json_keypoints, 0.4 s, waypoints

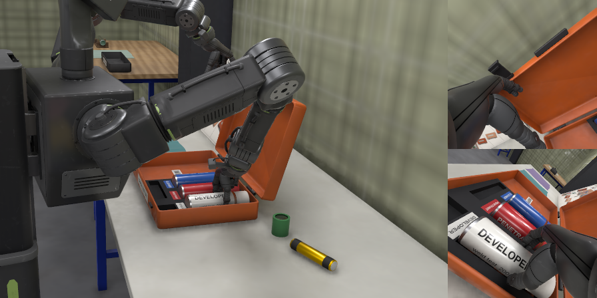R 412 23 44, -4 0 -100, 16 99 0, 45, tips 11 11 105, 20 68 105, 5 69 105, -8 36 47, -18 35 43. L 518 269 304, 0 0 -100, -100 0 0, 81, tips 13 11 103, 20 -89 104, 5 -90 105, -8 -33 56, -18 -32 50. Base. Camera -178 -1089 607, 44 84 -32, 89 -45 5
{"right": {"points": [417.0, 22.8, 163.8, 406.7, -9.1, 44.0, 417.4, 55.1, 43.7], "thumb": [11.2, 10.8, 104.6], "index": [19.8, 68.3, 105.1], "middle": [4.5, 68.6, 105.1], "ring": [-8.2, 35.6, 47.3], "little": [-18.2, 34.7, 43.0]}, "left": {"points": [517.9, 269.1, 424.5, 467.4, 268.9, 304.6, 568.0, 269.0, 304.4], "thumb": [12.7, 10.6, 103.2], "index": [19.8, -89.0, 104.3], "middle": [5.3, -89.5, 105.2], "ring": [-8.4, -33.4, 55.9], "little": [-18.2, -32.5, 50.5]}, "base": [0.0, 0.0, 0.000]}

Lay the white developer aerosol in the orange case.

{"right": {"points": [416.3, 22.7, 164.5, 406.7, -2.6, 44.7, 415.3, 49.2, 44.6], "thumb": [10.9, 10.3, 104.6], "index": [20.0, 68.9, 105.4], "middle": [4.5, 69.2, 105.4], "ring": [-8.3, 35.7, 47.1], "little": [-17.7, 34.0, 43.6]}, "left": {"points": [517.4, 269.1, 424.7, 466.9, 269.0, 304.8, 567.5, 269.1, 304.6], "thumb": [12.6, 10.3, 103.3], "index": [19.9, -89.0, 104.3], "middle": [4.9, -89.5, 105.3], "ring": [-8.5, -33.6, 55.6], "little": [-18.1, -32.5, 50.4]}, "base": [-0.1, 0.0, 0.000]}
